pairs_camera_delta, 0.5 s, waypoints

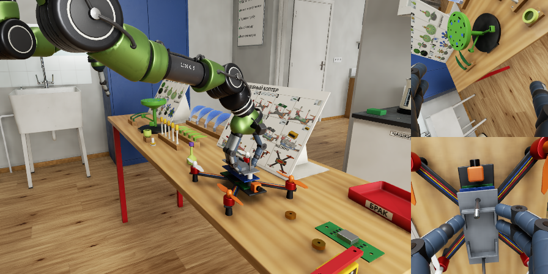R 109 72 759, 0 96 27, -90 12 -41, 38, tips 0 -27 145, 12 28 146, -12 28 146. L -389 -248 1177, 22 48 85, -21 87 -44, 126, tips 0 75 145, 12 -74 147, -12 -74 147. Base. Camera 1148, -1 -96 -27

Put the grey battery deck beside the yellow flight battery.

R: position x=-1 y=-23 z=-7 rotation rx=+0.6 ry=+0.0 rz=+0.0 grip=-15 thumb thumb_x=+0 thumb_y=+13 thumb_z=-3 index index_x=+0 index_y=-10 index_z=-2 middle middle_x=+0 middle_y=-11 middle_z=-2 | L: position x=+0 y=+0 z=-1 rotation rx=+0.0 ry=+0.0 rz=+0.1 | base forward=+0 left=+0 turn_left=+0.0
